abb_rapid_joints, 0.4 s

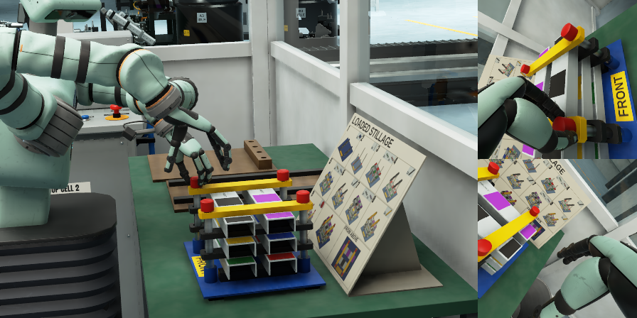R joints 63 146 -59 129 135 -47 17, 334 -446 280, -1 0 -100, 100 0 -1, 81, tips 13 -10 103, 18 89 104, 3 90 105. L joints 95 5 -65 102 83 -113 95, 355 -191 177, 16 13 -98, -66 75 -1, 22, tips 13 -21 105, 13 -54 105, 3 -56 105. Torso joints 226. Base. Camera 191 -1790 648, 16 95 -26, 98 -17 -3
T_ROB_R: MoveAbsJ [63.1,146.0,-59.0,129.3,134.6,-47.2,17.3], vmax, fine, tool0;
T_ROB_R: g_MoveTo 80.6;
T_ROB_R: Set_thumb [12.6,-10.4,103.3];
T_ROB_R: Set_index [17.8,89.0,104.3];
T_ROB_R: Set_middle [3.4,89.6,105.3];
T_ROB_L: MoveAbsJ [94.8,4.9,-64.9,102.5,83.0,-113.1,94.7], vmax, fine, tool0;
T_ROB_L: g_MoveTo 21.9;
T_ROB_L: Set_thumb [12.8,-20.5,104.5];
T_ROB_L: Set_index [12.6,-54.1,105.3];
T_ROB_L: Set_middle [2.5,-56.0,105.5];
Set_torso [225.7];
Set_base [0.0,0.0,0.0];

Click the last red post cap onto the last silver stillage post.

T_ROB_R: MoveAbsJ [63.1,146.1,-58.8,129.3,134.8,-47.3,17.4], vmax, fine, tool0;
T_ROB_L: MoveAbsJ [98.1,8.5,-60.3,104.2,89.8,-116.3,94.5], vmax, fine, tool0;
T_ROB_L: g_MoveTo 45.2;
T_ROB_L: Set_thumb [12.5,-9.6,104.6];
T_ROB_L: Set_index [15.7,-68.0,105.4];
T_ROB_L: Set_middle [2.9,-68.5,105.5];
Set_base [0.0,0.3,0.0];
